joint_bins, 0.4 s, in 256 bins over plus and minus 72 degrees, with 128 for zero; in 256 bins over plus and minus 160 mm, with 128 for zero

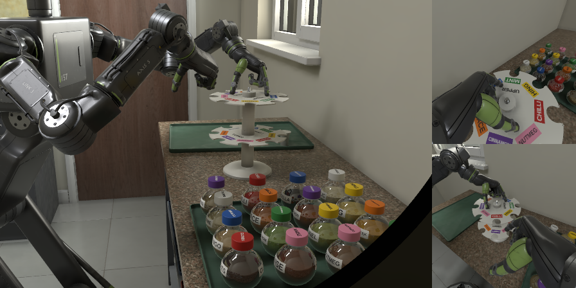R joints 60 32 -33 102 84 -85 32, 470 -63 296, -32 47 -82, 83 56 0, 59, tips 15 -4 125, 15 97 125, 6 44 74, -10 40 66, -21 39 59. L joints 66 40 -48 92 69 -69 46, 590 136 252, -4 -49 -87, -100 8 0, 60, tips 15 4 125, 15 -98 126, 7 -43 70, -9 -40 62, -22 -40 55. Torso joints 447. Base. Camera 737 -1177 489, -18 94 -29, 98 19 0

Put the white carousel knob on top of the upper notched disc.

128 128 128 128 128 128 128 158 128 128 128 128 128 128 128 128 128 128 128 128 128 128 128 129 130 130 127 131 127 125 165 128 128 128 128 128 128 128 128 130 128 128 130 128 128 129 128 128 128 128
